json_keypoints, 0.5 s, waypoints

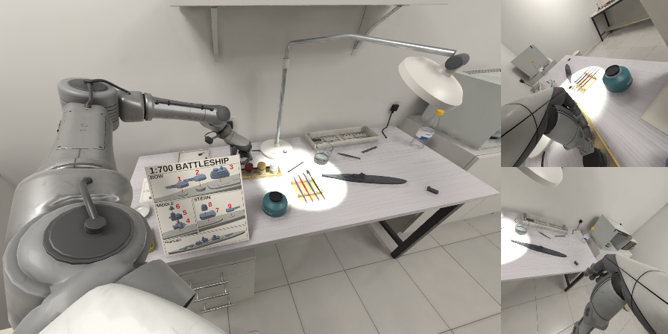R 603 -302 356, 0 0 -100, 100 0 0, 104, tips 9 -10 133, 25 112 135, 7 113 135, -11 113 131. L 612 431 103, 1 1 -100, -52 86 0, 0, tips 18 -40 123, 19 -59 124, 7 -47 77, -11 -44 68. Base. Head 34 41. Camera 125 48 628, 62 43 -66, 57 -82 0
{"right": {"points": [602.9, -301.8, 476.4, 540.8, -301.8, 356.6, 664.5, -301.7, 356.2], "thumb": [8.8, -10.0, 133.1], "index": [24.9, 112.2, 134.9], "middle": [6.5, 112.7, 135.3], "ring": [-11.4, 113.1, 131.3]}, "left": {"points": [611.4, 430.1, 223.3, 607.2, 439.4, 103.3, 617.5, 422.3, 103.3], "thumb": [17.9, -40.0, 122.6], "index": [19.4, -59.2, 123.9], "middle": [6.8, -47.1, 76.6], "ring": [-10.8, -43.6, 67.7]}, "base": [0.0, 0.0, 0.000], "head": [0.602, 0.720]}

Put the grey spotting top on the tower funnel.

{"right": {"points": [602.9, -301.6, 476.6, 540.8, -301.6, 356.7, 664.5, -301.5, 356.5]}, "left": {"points": [602.5, 417.1, 225.3, 597.9, 426.1, 105.3, 607.1, 408.4, 105.3], "thumb": [17.9, -42.4, 121.7], "index": [19.6, -57.5, 123.2], "middle": [6.7, -47.1, 76.4], "ring": [-10.8, -43.6, 67.6]}, "base": [0.1, 0.0, 0.000]}
